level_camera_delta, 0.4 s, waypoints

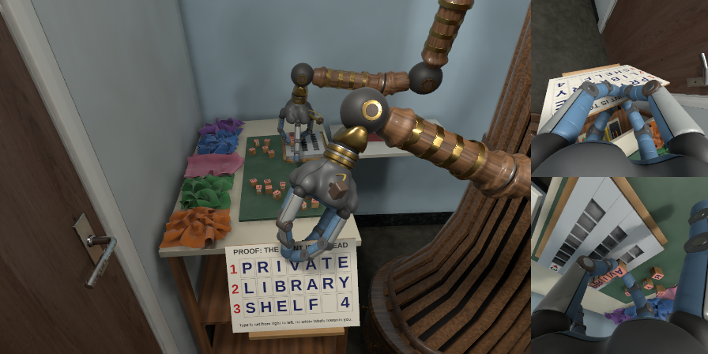R 63 638 1220, -13 98 15, -99 -13 -2, 19, tips 0 -19 179, 137 0 165, 0 20 179, -137 0 165. L 11 456 433, -50 76 -41, -61 -65 -46, 4, tips 0 12 175, 11 0 175, 0 -12 176, -11 -1 176. Base. Camera 1484, -5 55 83, 100 8 0

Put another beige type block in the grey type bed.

R502502497496500495485t500501499i500500500m500496498r500500500 L500500499501500500496t494479484i466482470m517538465r533515472 B500501500
